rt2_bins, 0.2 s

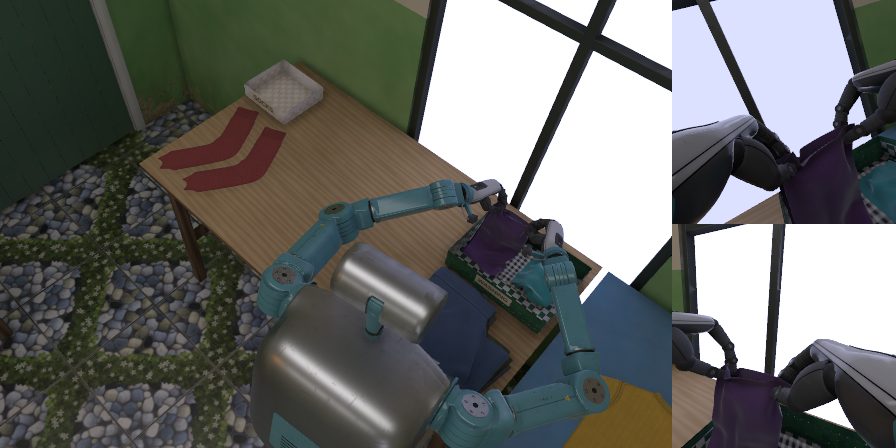R 708 -125 203, 31 64 -70, 94 -9 33, 0, tips 16 43 123, 21 56 126, 5 52 123. L 721 -22 204, 30 -46 -84, -91 14 -40, 0, tips 16 -42 122, 21 -56 125, 4 -56 125. Base. Camera -381 -228 1538, 48 33 -82, 60 -80 3

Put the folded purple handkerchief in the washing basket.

0 139 127 118 127 118 128 255 128 128 128 128 128 128 128 128 128 139 126 118 131 116 131 255 128 127 127 128 128 128 128 128 128 128 128 128
